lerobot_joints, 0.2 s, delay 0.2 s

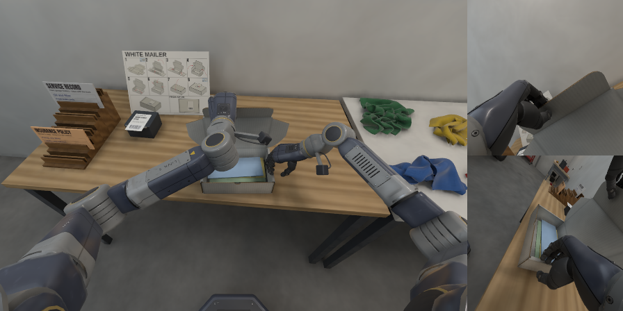R joints 48 59 -78 75 91 -67 -58, 529 -155 869, 3 8 -100, 27 96 8, 22, tips 15 28 124, 21 66 126, 4 65 125, -13 66 122, -28 69 109. L joints 17 55 -74 94 -22 -71 70, 630 13 1059, 73 1 -68, -68 1 -73, 0, tips 15 -39 123, 21 -52 125, 4 -53 125, -13 -53 122, -28 -56 111. Torso joints 581. Base. Head 0 49. Camera 108 -1 1439, 66 0 -75, 0 -100 0
{"right_j1.pos": 48.1, "right_j2.pos": 59.1, "right_j3.pos": -77.8, "right_j4.pos": 74.7, "right_j5.pos": 91.2, "right_j6.pos": -67.1, "right_j7.pos": -58.4, "right_grip.pos": 23, "right_thumb_x.pos": 14.5, "right_thumb_y.pos": 28.0, "right_thumb_z.pos": 124.2, "right_index_x.pos": 21.0, "right_index_y.pos": 65.7, "right_index_z.pos": 125.6, "right_middle_x.pos": 4.4, "right_middle_y.pos": 65.2, "right_middle_z.pos": 125.3, "right_ring_x.pos": -12.7, "right_ring_y.pos": 66.2, "right_ring_z.pos": 121.7, "right_little_x.pos": -28.0, "right_little_y.pos": 68.6, "right_little_z.pos": 109.4, "left_j1.pos": 16.8, "left_j2.pos": 55.5, "left_j3.pos": -73.9, "left_j4.pos": 94.4, "left_j5.pos": -22.0, "left_j6.pos": -70.5, "left_j7.pos": 70.4, "left_grip.pos": 0, "left_thumb_x.pos": 15.1, "left_thumb_y.pos": -39.4, "left_thumb_z.pos": 123.3, "left_index_x.pos": 20.8, "left_index_y.pos": -52.4, "left_index_z.pos": 125.0, "left_middle_x.pos": 3.8, "left_middle_y.pos": -53.1, "left_middle_z.pos": 124.8, "left_ring_x.pos": -12.7, "left_ring_y.pos": -53.3, "left_ring_z.pos": 122.0, "left_little_x.pos": -28.1, "left_little_y.pos": -56.1, "left_little_z.pos": 110.6, "t1.pos": 580.6, "forward.pos": 0.0, "left.pos": 0.0, "turn_left.pos": 0.0, "pan.pos": 0.1, "tilt.pos": 48.8}

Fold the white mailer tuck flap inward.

{"right_j1.pos": 47.7, "right_j2.pos": 59.1, "right_j3.pos": -78.1, "right_j4.pos": 74.0, "right_j5.pos": 91.1, "right_j6.pos": -67.3, "right_j7.pos": -58.5, "right_grip.pos": 26, "right_thumb_x.pos": 14.6, "right_thumb_y.pos": 27.8, "right_thumb_z.pos": 124.3, "right_index_x.pos": 21.0, "right_index_y.pos": 65.9, "right_index_z.pos": 125.6, "right_middle_x.pos": 4.4, "right_middle_y.pos": 69.2, "right_middle_z.pos": 127.3, "right_ring_x.pos": -12.8, "right_ring_y.pos": 66.5, "right_ring_z.pos": 121.7, "right_little_x.pos": -27.9, "right_little_y.pos": 68.4, "right_little_z.pos": 109.4, "left_j1.pos": 21.3, "left_j2.pos": 45.0, "left_j3.pos": -87.6, "left_j4.pos": 87.2, "left_j5.pos": -60.8, "left_j6.pos": -66.2, "left_j7.pos": 96.7, "left_grip.pos": 0, "left_thumb_x.pos": 17.1, "left_thumb_y.pos": -52.4, "left_thumb_z.pos": 118.3, "left_index_x.pos": 20.2, "left_index_y.pos": -44.9, "left_index_z.pos": 121.9, "left_middle_x.pos": 4.2, "left_middle_y.pos": -49.5, "left_middle_z.pos": 122.8, "left_ring_x.pos": -11.9, "left_ring_y.pos": -48.5, "left_ring_z.pos": 120.0, "left_little_x.pos": -26.3, "left_little_y.pos": -49.9, "left_little_z.pos": 108.9, "t1.pos": 579.9, "forward.pos": 0.0, "left.pos": 0.2, "turn_left.pos": 0.0, "pan.pos": 0.1, "tilt.pos": 48.8}
